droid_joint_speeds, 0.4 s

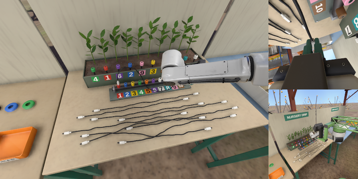R joints 46 87 -118 98 56 -102 -21, 870 -211 99, 2 -72 -69, 98 -11 15, 11. Torso joints 457. Base. Head -12 50. Camera 518 179 534, 63 -13 -77, -21 -98 0

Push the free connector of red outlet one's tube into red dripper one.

[-0.08, 0.41, 0.27, 0.31, 0.67, 0.12, 0.77, 1.00, 0.002, 0.000, 0.000, 0.000, 0.00, 0.00]
